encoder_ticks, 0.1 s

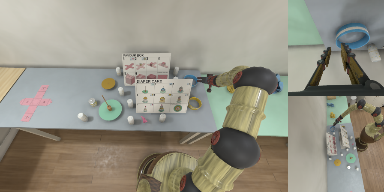R joints 9 42 22 79 -87 -17 66, 858 -51 954, 64 19 -75, -30 95 -1, 31. Torso joints 305. Base. Camera 46 213 1781, 49 17 -85, 33 -94 0
2153,2522,2294,2945,1058,1853,2801,31,305,0,0,2048

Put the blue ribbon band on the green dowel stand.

2147,2550,2292,2919,1065,1857,2799,31,305,0,0,2048
